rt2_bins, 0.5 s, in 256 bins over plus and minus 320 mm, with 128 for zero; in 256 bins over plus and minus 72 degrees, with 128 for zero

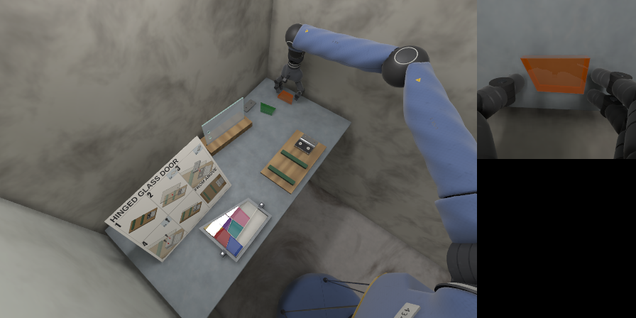R 882 -734 40, 1 1 -100, 100 0 1, 84, tips 0 -53 177, 15 54 178, -15 53 178. Base. Camera 465 131 990, 34 -35 -88, -77 -64 -4

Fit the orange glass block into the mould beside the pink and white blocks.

0 128 128 124 128 128 128 110 128 127 128 128 129 128 128 129 128 128 128 128
